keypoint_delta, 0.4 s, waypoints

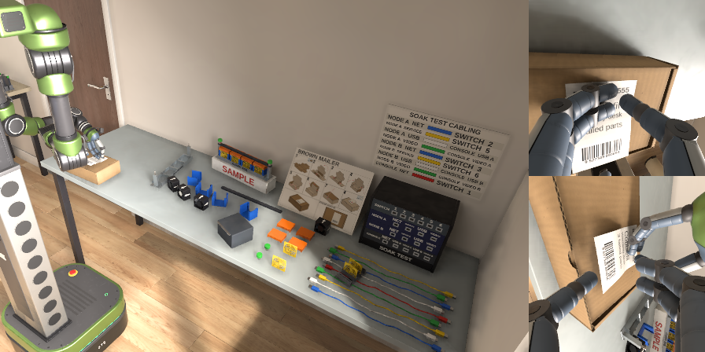R -838 1024 1667, 36 62 70, 28 -79 55, 40, tips 0 -29 145, 12 28 146, -12 28 147. L -784 1053 1755, 34 93 -17, 82 -38 -43, 3, tips 0 12 145, 12 -8 146, -12 -8 146. Base. Camera 1143, 4 54 84, 100 -7 0

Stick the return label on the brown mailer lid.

R500501502499500499499500499t500500501i500500500m500500500 L500508500516492489479509508t500500500i500475506m500481505 B500500500
